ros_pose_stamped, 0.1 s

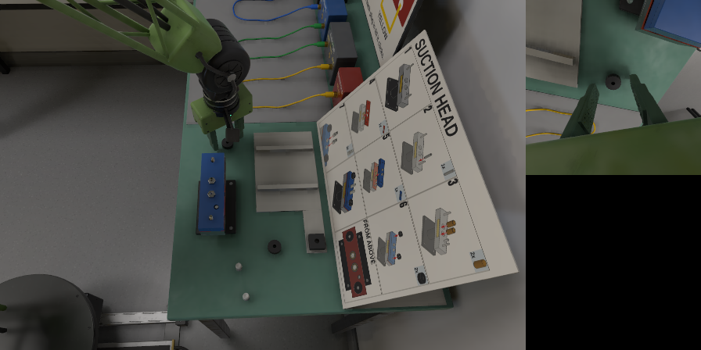R 794 172 23, 0 0 -100, -97 -25 0, 52. Base. Camera 726 -272 674, 16 45 -88, 95 -30 2
pose: {position: {x: 0.7935, y: 0.1724, z: 0.0233}, orientation: {x: -0.791, y: 0.612, z: -0.001, w: 0.002}}
gripper: {position: 0.0518}
base: {forward: 0.0000, left: 0.0000, turn_left: 0.000}

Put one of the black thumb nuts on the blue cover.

pose: {position: {x: 0.7943, y: 0.1730, z: 0.0133}, orientation: {x: -0.791, y: 0.612, z: -0.002, w: 0.001}}
gripper: {position: 0.0369}
base: {forward: -0.0001, left: 0.0000, turn_left: 0.000}
